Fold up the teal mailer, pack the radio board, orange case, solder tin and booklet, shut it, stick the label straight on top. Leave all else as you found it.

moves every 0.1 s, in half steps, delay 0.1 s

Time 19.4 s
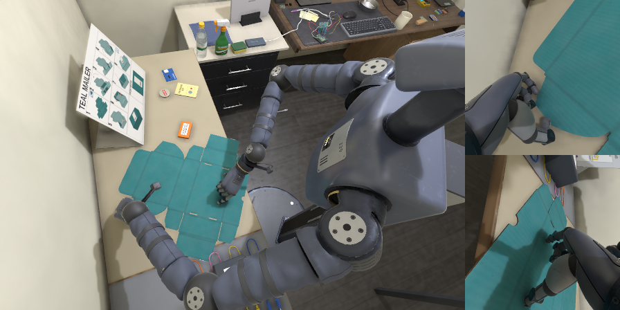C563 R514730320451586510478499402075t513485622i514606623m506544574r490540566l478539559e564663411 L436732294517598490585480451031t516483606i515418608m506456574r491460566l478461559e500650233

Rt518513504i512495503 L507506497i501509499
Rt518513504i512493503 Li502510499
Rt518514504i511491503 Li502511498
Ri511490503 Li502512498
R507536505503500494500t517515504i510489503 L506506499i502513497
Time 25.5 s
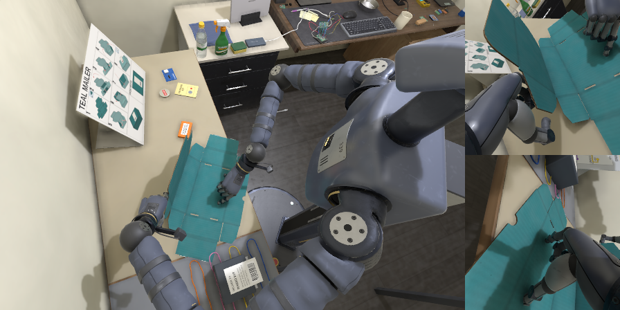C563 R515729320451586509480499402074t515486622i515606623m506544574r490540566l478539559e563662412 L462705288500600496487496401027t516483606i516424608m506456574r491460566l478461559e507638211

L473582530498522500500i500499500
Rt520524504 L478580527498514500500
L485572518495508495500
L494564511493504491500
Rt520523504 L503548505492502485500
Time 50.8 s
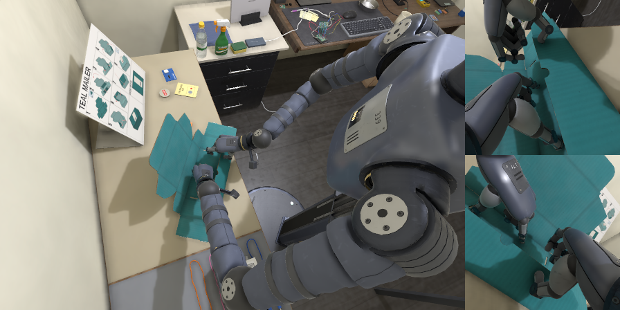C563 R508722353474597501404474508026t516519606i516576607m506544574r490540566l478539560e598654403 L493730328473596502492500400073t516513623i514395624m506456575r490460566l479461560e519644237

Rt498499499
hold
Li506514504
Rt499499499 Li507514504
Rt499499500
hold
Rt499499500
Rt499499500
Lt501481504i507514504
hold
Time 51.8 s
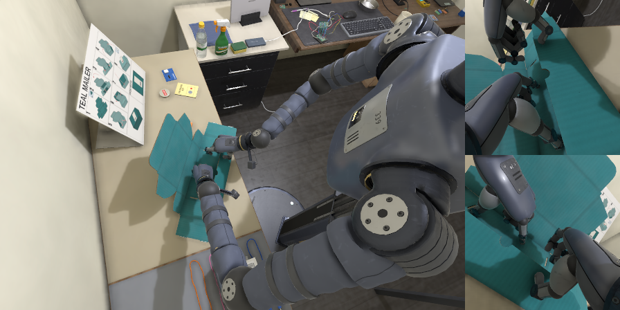C563 R507722353474597501404474508028t516517606i516576607m506544574r490540566l478539560e598654403 L493730328473596503493501400072t516513623i515395624m506456575r490460566l479461560e520644237

R493510507
Lt501481504
R497506508500498500500t498497501i499503501
R505494509501496504500t498496501
R515484506501494506500t498494504i499505505 Lt500480505
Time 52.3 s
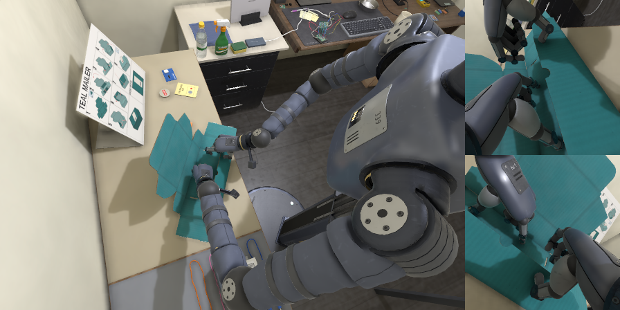C563 R508721353474597501404474507030t515516607i516578608m506544574r490540566l478539560e598654403 L492729328473596502493501400073t516514622i515395624m506456575r490460566l479461560e520644237

R526484500501494506500t498495504
R531492497499494504500t498493508i500505508e526492516
R528496502500498500500t498493508i500503505
R522494512501502496500t498494508i500505508 Lt500480504
R521492524499510494500t498497507i500503505
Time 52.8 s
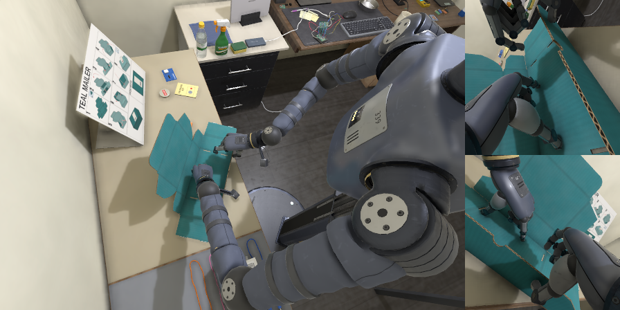C563 R516717353471596501404471503044t513505616i515585617m506544574r490540566l478539560e605652408 L492730328473596503493501400072t515513623i515395624m506456575r490460566l479461560e520644237

R519496535499514494500t500500505i500504507
R518506550499516492500t505501504 Lt500480504
R517512559499514492500t502499503i500503504e518484527
R516520565499512492500t502499502e516480529
R510520554499508494500t501498501
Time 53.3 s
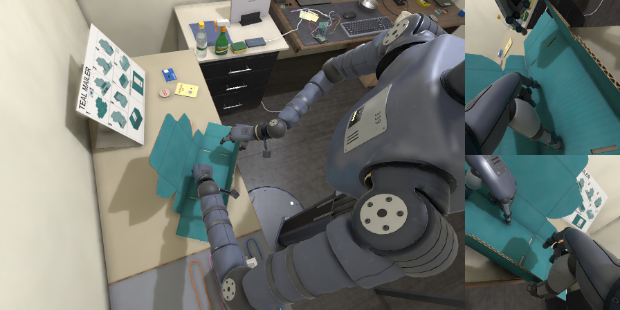C563 R523717366477597504404477515049t515503624i515591625m506544574r490540566l478539560e611649413 L492729328473596502493501400073t515513623i515395624m506456575r490460566l479461560e520644237

R502512529499504496500t500499500
Rt500499500 Lt500479505
hold
hold
hold
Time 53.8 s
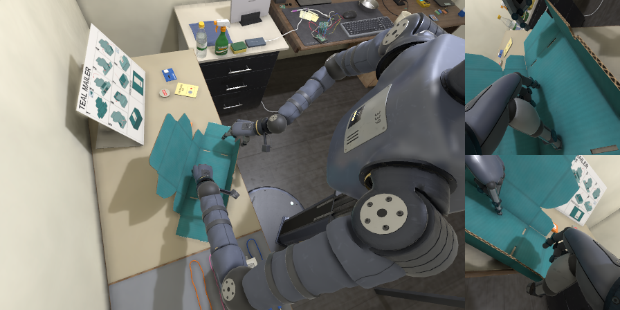C563 R524719371479598503404479518051t515502625i515592626m506544574r490540566l478539560e613647416 L492730328473596503493501400072t515513623i515395624m506456575r490460566l479461560e520644237

hold
R496504501 Lt500480504
hold
hold
R493504503 Lt500480504
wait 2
R472500508500500498500
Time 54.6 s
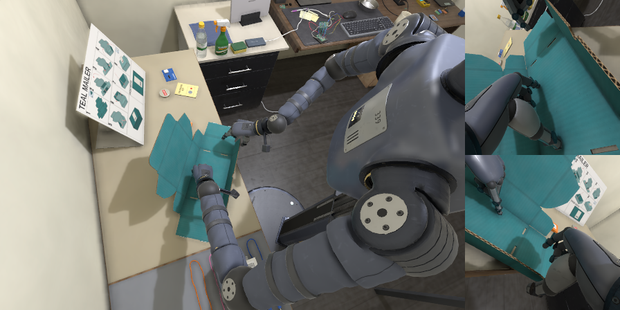C563 R524719371479598503404479518051t515502625i515592626m506544574r490540566l478539560e613647416 L492729328473596502493501400072t515513623i515395624m506456575r490460566l479461560e520644237

R447496516499502496500
R431498511499516494500 L502538488
R425504500499532492500
R432508481497540493500i500500499e437534435
R447514463497542493500t502502500e443536424
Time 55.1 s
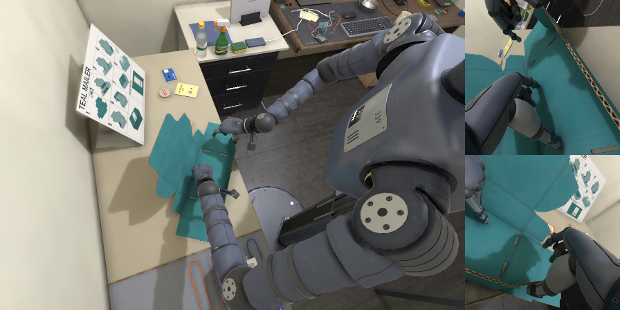C563 R512719373484599505406483530052t514500624i515592626m506544574r490540566l478539560e603650411 L492729328473596502493501400073t515513623i515395624m506456575r490460566l479461560e520644237

R467516450499530496500e459532425 Lt500481504
R484516445500516498500t503499500i500503500e475524441
R491508478e490510476 Lt500482504
R492498523i500501500 Lt500483504
R493490556490492498500t501493500i500504500 Lt500484504i506514504
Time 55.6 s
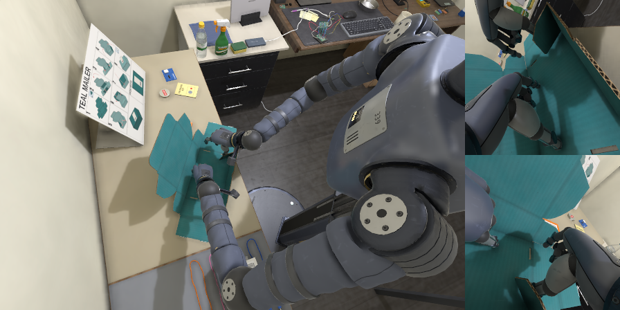C563 R505721363488599507415486551052t515501624i515594625m506544574r490540566l478539560e593657396 L492729328473596502493501400073t515513623i515395624m506456575r490460566l479461560e520645237

R494486566478480497500t501492500
R493482568472474496500t499495500 Lt500485504
R492482565468472495500i500502500
R480494560470470497500t499499500i500503500e494438576
R465510553474472500500e471442556
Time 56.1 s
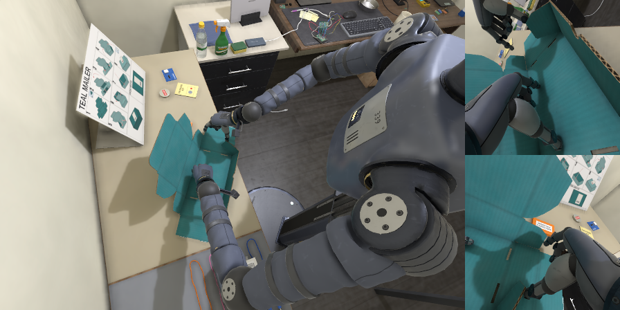C563 R505717378491599486407497536062t515494624i515598625m506544574r490540566l478539560e598646416 L493730328473596503493502400073t515514622i515396624m506456575r490460566l479461560e520644237

R458524534480476501500t500498500i500503500
R460532512488482502500
R470532487494486501500t500499500
R486528471498490500500 Lt501484504
R508514475504486499500
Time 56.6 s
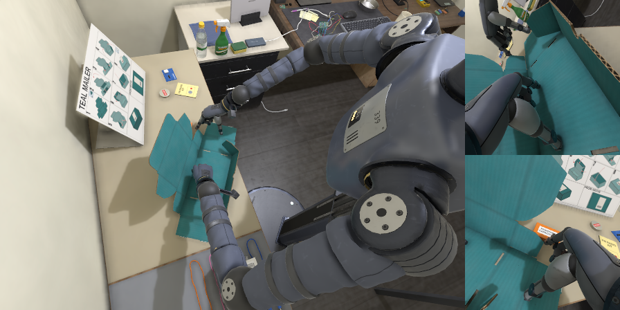C563 R497722383495595469401500516066t515492624i515601625m506544574r490540566l478539560e588637422 L492730328473596503493502400073t515514622i515396624m506456575r490460566l479461560e520644237

R533498485509478497500
R543490483514480498500i501501500
R543492472521490497500
R527504458527506496500 Lt501483504
R507522444529520496500e508558438
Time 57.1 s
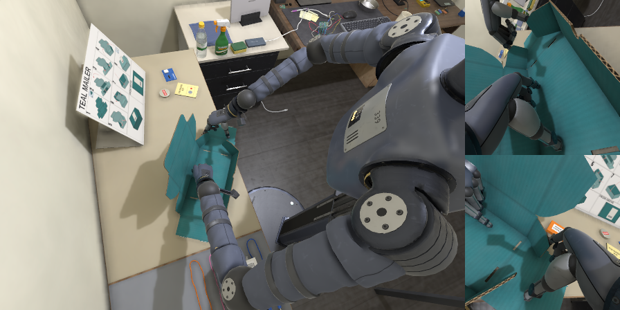C563 R506721377499598480400500502066t515492624i515602625m506544574r490540566l478539560e592638423 L492729329473596503493501400073t515514622i515396624m506456575r490460566l479461560e520644237

R492528436525524496500 Lt501482504
R484528433519520497500
R483524430512512498500
R481516430t500498499i501502499 Lt501483504
R482510436 Lt501484504
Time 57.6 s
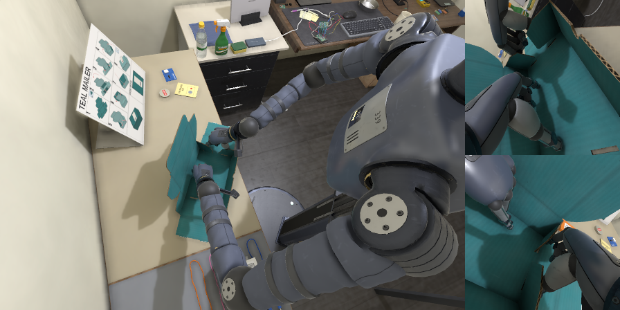C563 R507726361500600500402500519067t513491624i515602625m506544574r490540566l478539560e590651405 L492729328473596503493501400073t515514622i515396624m506456575r490460566l479461560e520644237

R484506447t506496499
R492504489i501505498e492500497 Lt501485503
R499502532t503497499e506490527 Lt501486503
R506500564i500507498e519484544
R508498574t501500500i500506498e524480550 Li505513503
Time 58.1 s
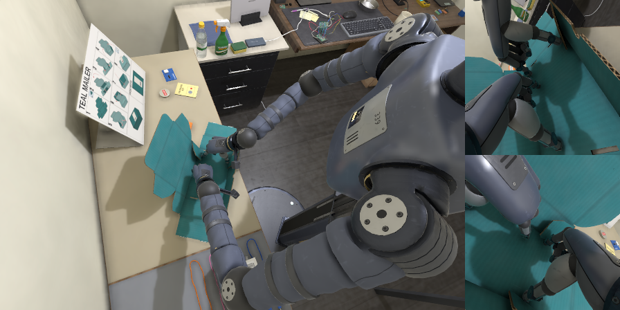C563 R506727356500600500402500519067t517490623i516600626m506544574r490540566l478539560e589652403 L492729328473596503493501400073t515514622i515396624m506456575r490460566l479461560e520644237

R509496570t500501500e525478548
R508494562500498500500t498505501i499499500e523478546
R512494551500490500500t498508502i499497501e525476545
R518496541500482502500t498506501i499499500e526474543
R523498534500478502500i500497500
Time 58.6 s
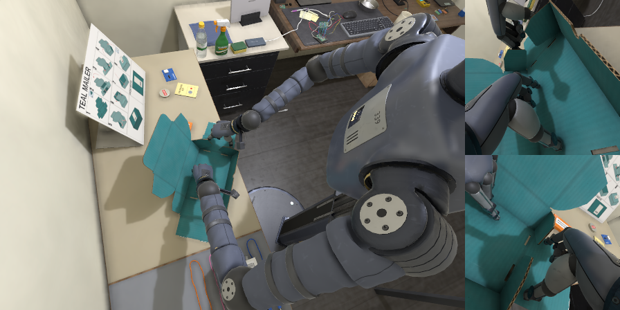C563 R510725372499600500401499516064t516493624i515601625m506544574r490540566l478539560e594647413 L493729328473596503493501400073t515514622i515396624m506456575r490460566l479461560e520644237

R523498532500476502500t500504500i500497500
R521498532500476502500i500499499
R521500532500476502500t500505500i500500499
R517502531500476502500t500503500i500501499 Lt501487504
R513502530501476504500t500513501i500494501m500500498r500500498l501500498
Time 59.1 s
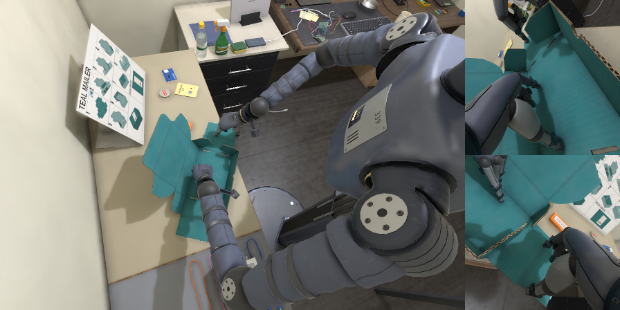C563 R517723381496600500400496493053t515500625i515593627m506544574r490540566l478539560e601639424 L493729328473596503493501400073t515514622i515396624m506456575r490460566l479461560e520644237

R505504531505476505500t500502499i500505498m501500500r499500500l501500500
R499508530507476505500t500502496i500501498m500500501 Lt501486503
R494510527507474505500t500500492m500500501r500500501l500500501
R492512527509474506500t500502493i500499498 Li506513504
R485512528509476507500t500503494i500495491
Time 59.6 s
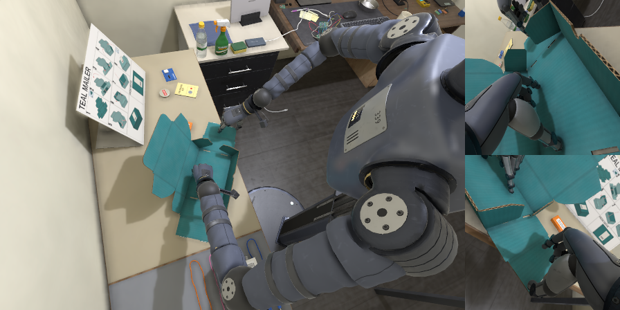C563 R520724389490599504405492469045t515507621i515590627m506544575r490540566l479539559e602632430 L493729329473596503493501400074t514515622i515396624m506456575r490460566l479461560e520644237

R483514528511476508500t500505498i500492495 Lt502486504
R481514527511474508500t500515494i500486501m500500497r500500498l500500498
R482514525511476506500t500503494i500502499m500500499r500500501l501500500
R487510518508484503500t500499494i500501492m500500501r500500501l500500501
Ri500505492m500500502r500500501l500500501
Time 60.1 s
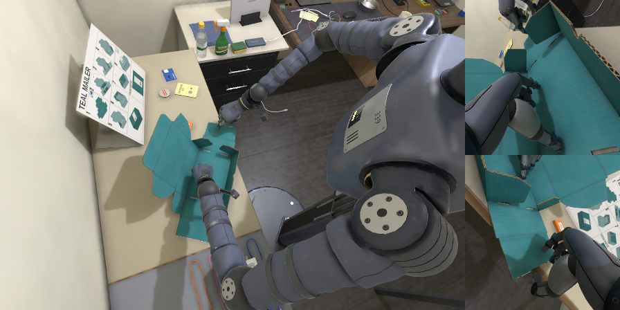C563 R516727397481598511416490447028t516519613i515579624m506544573r490540565l479539558e596629432 L493730329473596503493502400073t515515622i515397624m506456575r490460566l479461560e520644237

Ri500500492m500500501 Li506512503
Rt500504499i500496500
Rt500502498i499499498
R493508503485500504500t501504497i501496494 L502540486
R495516505465500507500i501498493 L503542484
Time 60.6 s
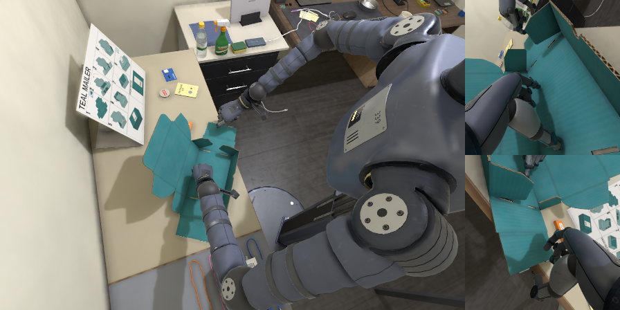C563 R516727397480597510418488444031t516516608i515580614m506544574r490540566l478539560e596629432 L493729329473596504493502400073t515515622i515397624m506456575r490460566l479461560e520644237

R497522506454500507500i501497495
R495524507452500509500t500504499i500498500m500500499
R493530505456500507500t500499500i500499500m500500499
R494538499465500507500t500499500m500499500 L501544484
R494528489479500505500i500500499m500500501
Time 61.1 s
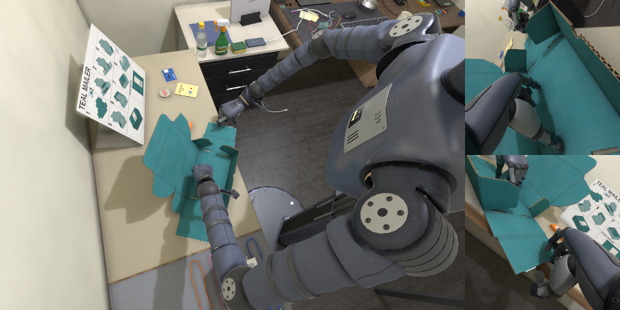C563 R516732397473593474419463453026t516519606i516576608m506544574r490540566l478539560e593635426 L493730329473596504493502400074t514515622i515397624m506456575r490460566l479461560e520644237

R491512478
R488504474 Li507512503
R490504474 Lt503486503
R490488484
R493468495
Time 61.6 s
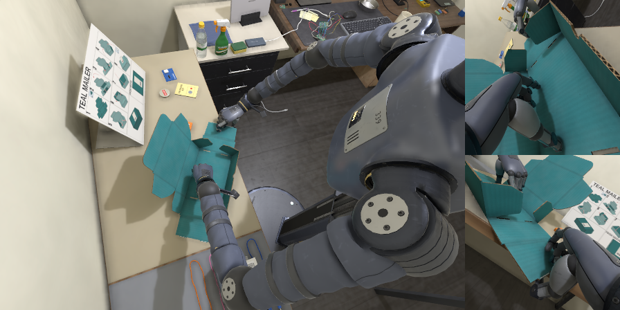C563 R515735390471589465420457457027t516518606i516576607m506544575r490540566l478539560e592639421 L492729329473596504493502400074t515515622i515397624m506456575r490460566l479461560e520644237

R494458499502502500500 L503544484
R492458497504502501500
R491456493506502501500
R491456491506500503500
R490460488
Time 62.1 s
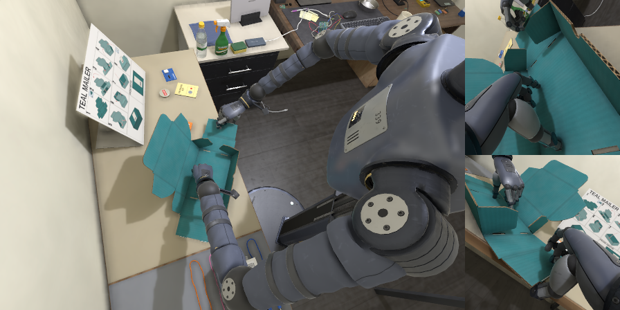C563 R514724389470590469420458457028t516517607i516576607m506544575r490540566l478539560e598633428 L492729329473596503493501400073t515514622i516396624m506456575r490460566l479461560e520644237

R488462484 Lt502487503i506513504
R489462480500498498500
R491464480502498498500t499498501i499503501
R490480496506508499500t498491510i499511513
R492498513512520500500t497485517i499514518
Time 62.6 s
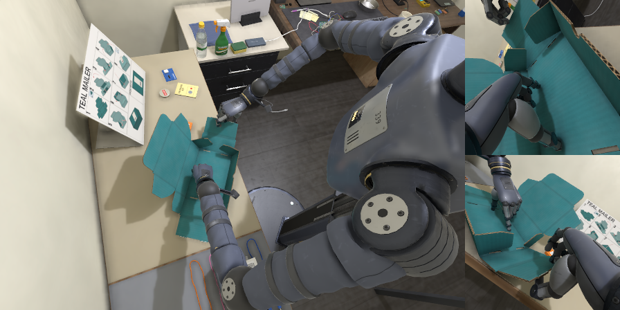C563 R514712384469590471421458455028t516517607i516577608m506544575r490540566l478539560e601628433 L492729328473596503493501400073t515514622i516396624m506456575r490460566l479461560e520644237

R494508523514526498500t495489515 Li505513503
R494510525517526497500t499496508
R492510525517526497500t499503502
R492510525516528499500t502505500
R492510525518528499500t503503499
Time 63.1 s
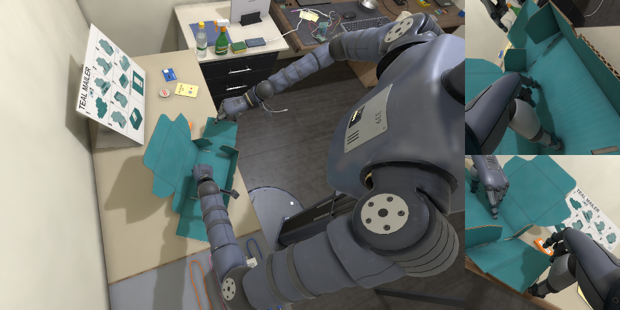C563 R513712390466593491412465468049t512504625i515591626m506544575r490540566l478539560e614636427 L493730329473596503493501400073t515514622i515396624m506456575r490460566l479461560e520644237

R492510525519528497500t507500499
R492512527517528497500
R492514527516526499500t501497501
R492524525512522498500t498497501
R493538521508518499500
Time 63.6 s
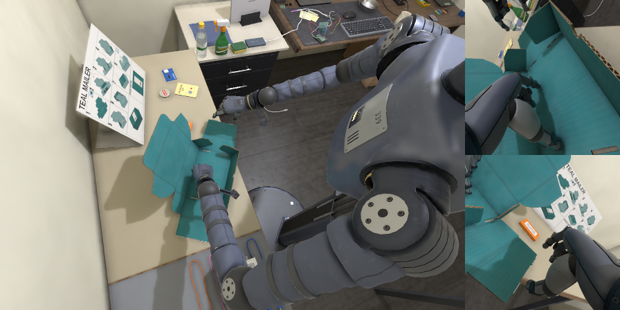C563 R513714398468593515406469487047t518505624i515591626m506544575r490540566l478539560e624649411 L493730329473596503493501400073t515514622i515396624m506456575r490460566l479461560e520644237

R493546517502512500500t498499500
R494548511498504500500
R493532507
Lt503486503
R494504501
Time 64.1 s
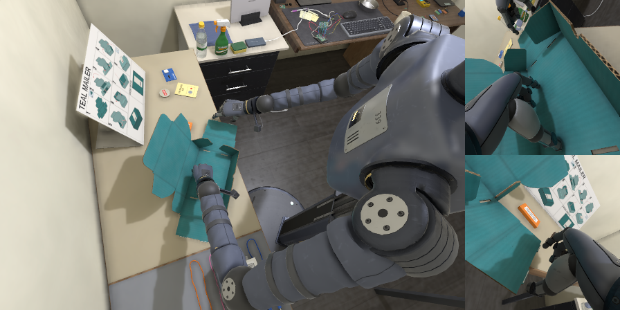C563 R513724402469593520405470495049t515503624i515591626m506544575r490540566l478539560e623655402 L493730329473596503493501400073t515514622i515396624m506456575r490460566l479461560e520644237

hold
Li506513504
hold
hold
Lt504487503
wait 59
R491506493
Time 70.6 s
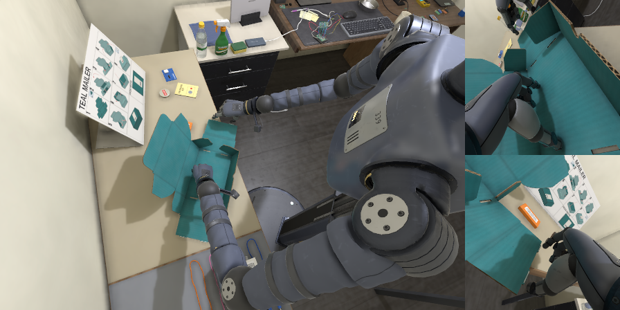C563 R513724402469593520405470495049t515503624i515591626m506544575r490540566l478539560e623655402 L492729328473596503492501400073t515514622i515396624m506456575r490460566l479461560e519644237

R491506482
R491504480
R490502484
R491502493
R492504497t501500500
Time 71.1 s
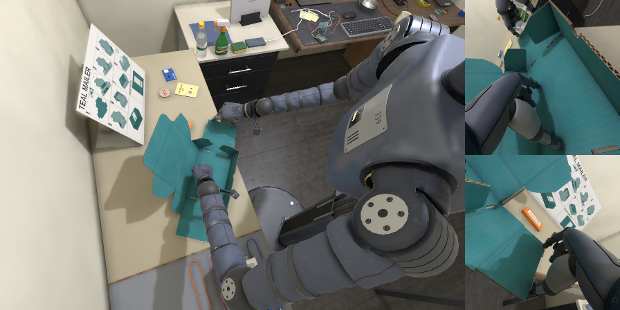C563 R512724398469593520405470495050t514503624i515591626m506544575r490540566l478539560e623656399 L492729328473596503492501400073t515514622i515396624m506456575r490460566l479461560e519644237

hold
Rt503501500
hold
Rt504501500
hold
hold
Rt505500501
hold
hold
Rt505501500
Rt505502500
hold
hold
Rt505501500
hold
Rt506501500
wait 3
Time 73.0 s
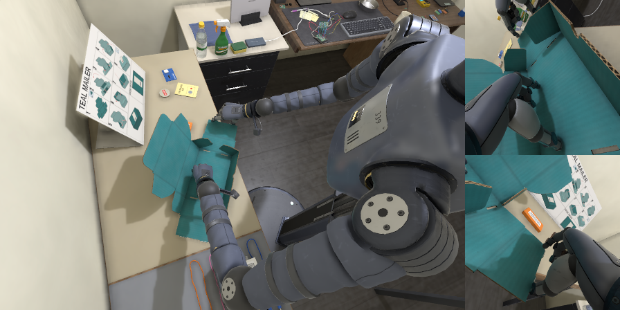C563 R512724398469593520405470494049t515503624i515591626m506544575r490540566l478539560e623656399 L492729329473596503492501400073t515514622i515396624m506456575r490460566l479461560e519644237

hold
hold
Rt505501501
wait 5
R492504499498502500500
hold
Rt506502500
hold
R493500495e500500502
R491494491502502498500 L502542486
R490486486504502499500
R489478480506500499500
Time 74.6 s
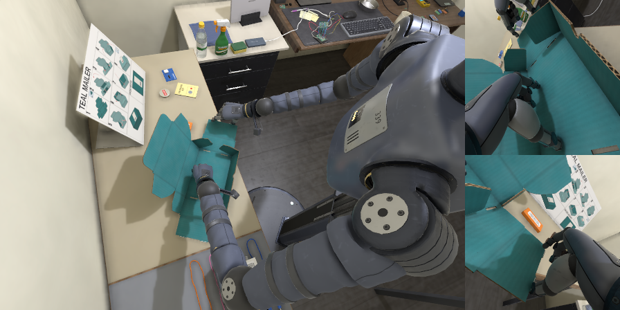C563 R512723397470593521405470494049t515503624i515591626m506544575r490540566l478539560e623656400 L492729328473596503492501400073t515514622i515396624m506456575r490460566l479461560e519644237

R488474474508500499500
R489472470512502500500
R488470462514502500500t509503500
R487470453516500501500
R486476447520498503500t510503500
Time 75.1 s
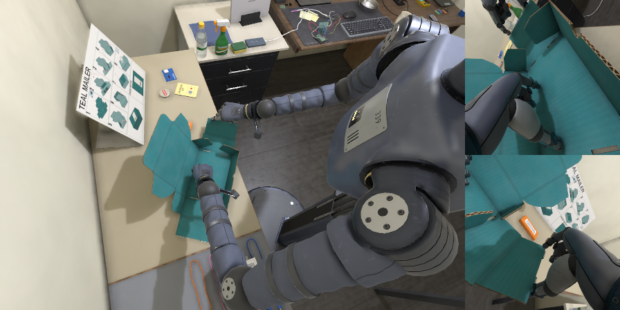C563 R511714392470590530405471490050t512503624i515591626m506544575r490540566l478539560e624657397 L492729329473596503492501400073t515514622i515396624m506456575r490460566l479461560e519644237

R484484445524498504500
R485492443524500502500
R483500443520500499500t505500501
R482506447511500496500t503499501
R483506455496498489500
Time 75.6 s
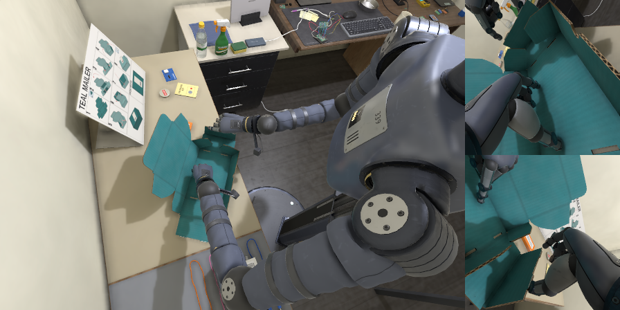C563 R509709378467582547406472482047t519505624i515591626m506544575r490540566l478539560e623662382 L492729328473596503492501400073t515514622i515396624m506456575r490460566l479461560e519644237

R483504467478494482500t501499500e468498523
R482500475467490477500t500498500 Li505513503
R483498479462490472500
R485500479460490471500t500498500
R486500484469490479500t500499499
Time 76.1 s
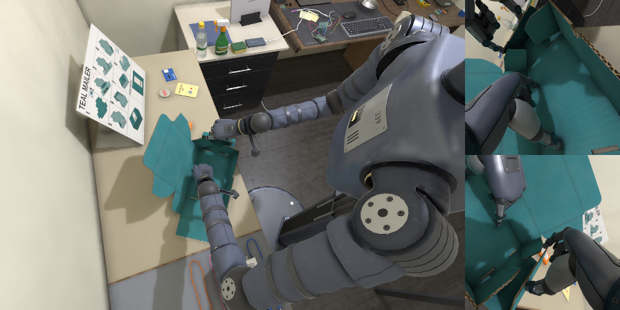C563 R506709366482595524403487480049t517503625i515591626m506544575r490540566l478539560e610661391 L492729329473596503492501400073t515514622i515396624m506456575r490460566l479461560e519644237

R489502490483496489500t501499499
hold
Rt502501500
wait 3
Rt503502501
hold
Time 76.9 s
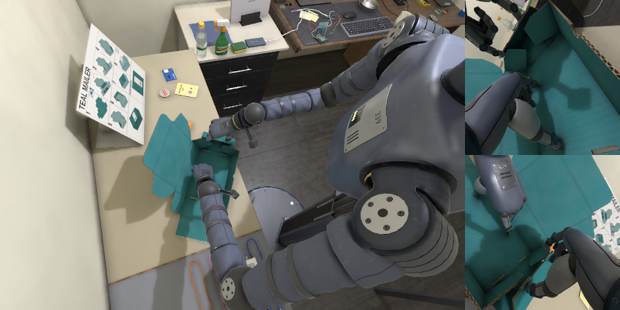C563 R506708364489598514403492478051t515502624i515591626m506544575r490540566l478539560e608660393 L492729329473596503492501400073t515514622i515396624m506456575r490460566l479461560e519644237

hold
hold
Rt503502500
Rt503503500
hold
hold
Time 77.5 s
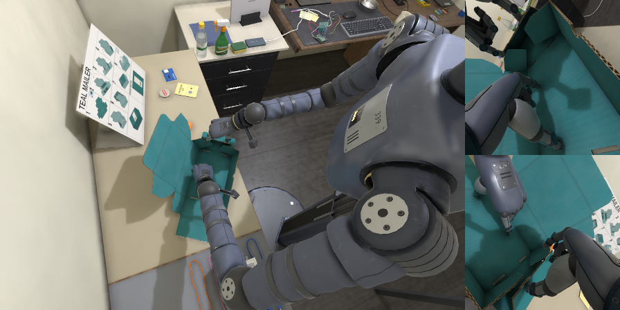C563 R506708364489598514403492478050t515502624i515591626m506544575r490540566l478539560e608660393 L492729329473596503492501400073t515514622i515396624m506456575r490460566l479461560e519644237

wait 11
Rt503503501
hold
hold
hold
hold
R491498491485504504500
R487490478472510510500
R490484472475514518500t503502500
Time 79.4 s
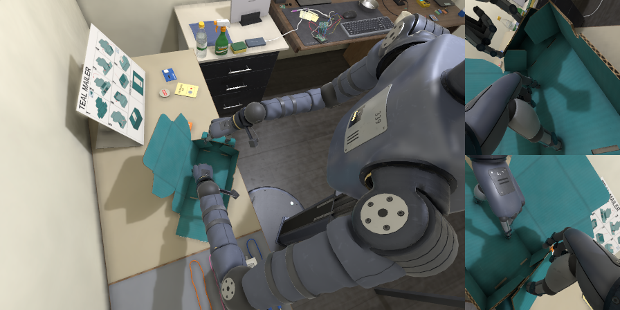C563 R505707362487599507403488480049t515503625i515591626m506544575r490540566l478539560e609660393 L492729329473596503492501400073t515514622i515396624m506456575r490460566l479461560e519644237

R493482470482516525500
R493488467490514525500
R490494472497510518500 L502538486
R493494505501506508500t498499500 L502510486
R498490536500504498500t497498500 L502480486
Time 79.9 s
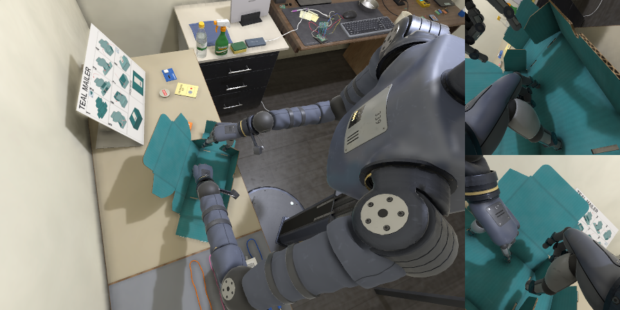C563 R504703355468595498405468494048t518505625i515591626m506544575r490540566l478539560e618663381 L493729328474596502492500400068t516509623i517397624m506456575r490460566l479461560e519644236

R502466537501500496500 L502454488498498498500
R503444519503494496500t498498500i500501500 L502440486502492498500t499494501i498507502
R501460492505476495500 L506446462507476495500t497497501i496502500m500500499
R496490471507458493500t500498500i500502500 L504454438512458490500t497502499i496496498
R491508466509450493500 L501464427514450488500t498496500i497502499r500500499l500500499
